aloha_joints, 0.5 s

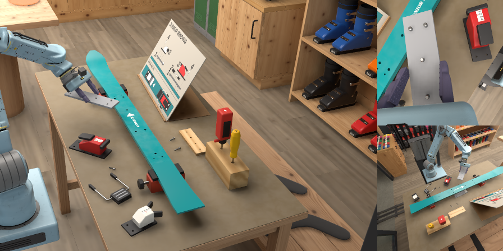R joints 78 -33 118 111 -37 66 -94, 391 270 136, 46 -53 -71, -76 -65 0, 55. Torso joints 417. Base. Camera 36 -1313 1069, 37 75 -55, 91 -41 5
[1.364, -0.576, 2.052, 1.938, -0.646, 1.147, -1.642, 0.76, 0.417, 0.000, 0.000, 0.000]

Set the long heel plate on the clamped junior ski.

[1.274, -0.326, 1.851, 2.265, -0.953, 0.444, -1.611, 0.63, 0.418, 0.000, 0.000, 0.000]
